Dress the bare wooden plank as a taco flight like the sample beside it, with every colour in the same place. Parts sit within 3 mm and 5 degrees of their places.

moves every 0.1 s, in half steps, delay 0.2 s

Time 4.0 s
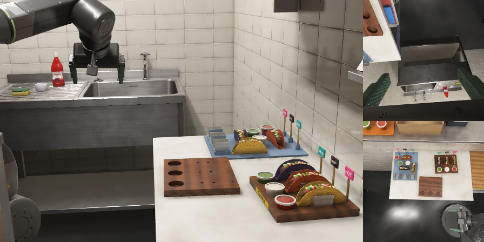C516 R440557542487573567401495486110e384510434

hold
B501501499
B504502497
R498500502 B509504494
B513507492
B517509489
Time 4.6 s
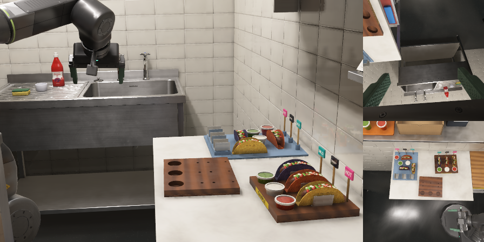C516 R440557542487573567401495487110e383510436

B521511486
B526513483
B529515480
B533517478
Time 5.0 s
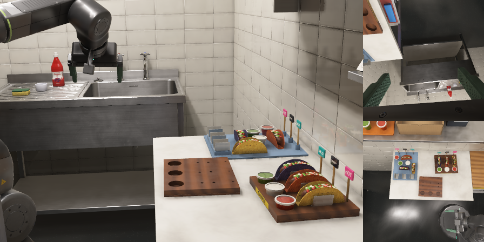C516 R438557549490573568401495491110e377510445

B537518475
B540520473
B543521471
B547523469
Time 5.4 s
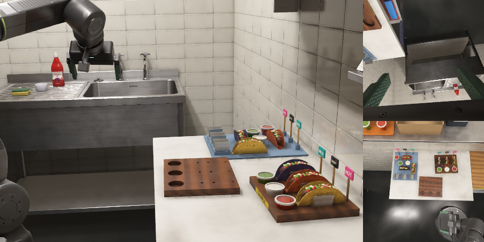C516 R436557561495573568400495498110e367510461

B550525467
B553526465
B555527463
B557528461
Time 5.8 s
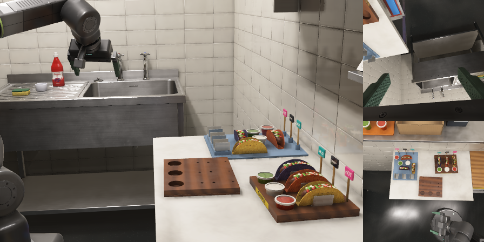C516 R434557577502573568400495508110e355510485

B560529460
B562530459
B563530458
B564531457
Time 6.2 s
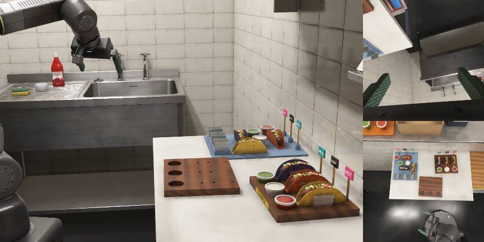C516 R434557597510573568402495520110e345510515

B565531457
B566532456
B567532456
B567532456
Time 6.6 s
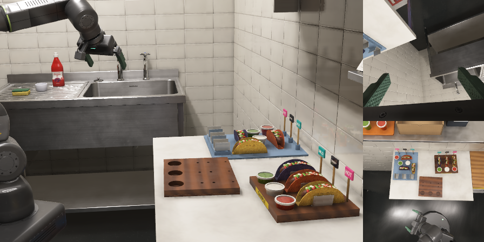C516 R437557618519573566406495533110e338510548

B567532456
B566532456
B565531456
B564531457
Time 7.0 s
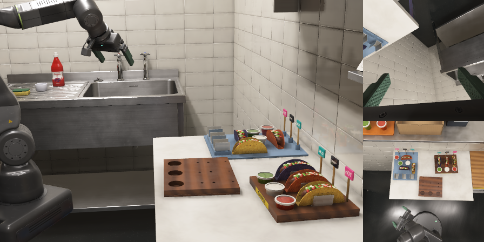C516 R443557639528573562411495546110e335510584

B564530458
B562530459
B560529460
B558528461
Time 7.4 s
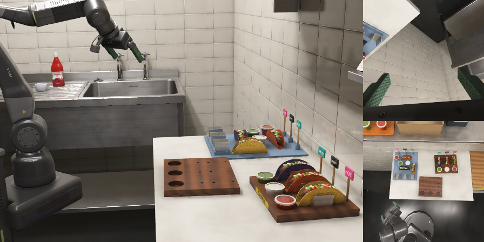C516 R451557658536573558418495557110e337510617

B556527462
B553526464
B550525466
B548524469
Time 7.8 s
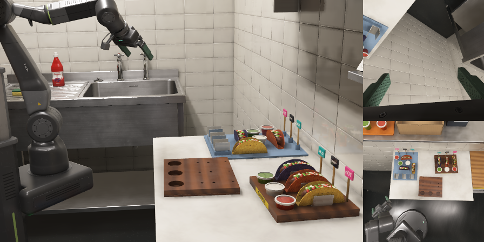C516 R461557674543573553425495566110e342510647

B545522471
B541520472
B537519474
B534517477
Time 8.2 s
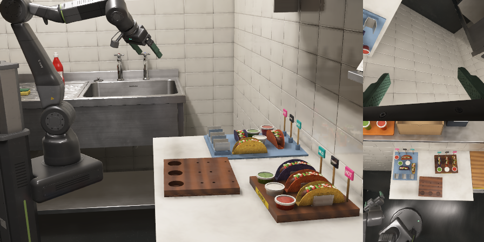C516 R470557686547573549432495573110e349510670

B530515480
B526513483
B522512485
B518510488
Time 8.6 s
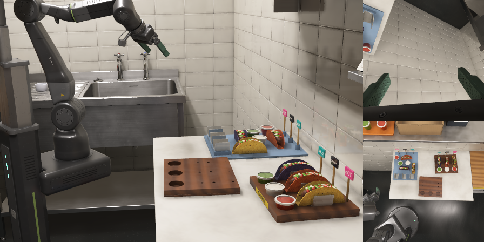C516 R476557694550573546436495577110e355510685

B514507491
B510505493
B506503496
hold
